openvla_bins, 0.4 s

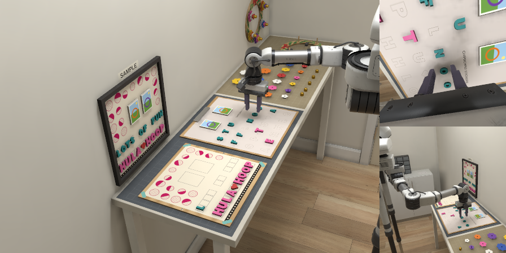R 259 -76 1716, 7 84 54, -88 -20 43, 37. Base. Camera 929, -7 -84 -54

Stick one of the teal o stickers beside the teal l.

133 124 138 128 129 127 87 128 128 128
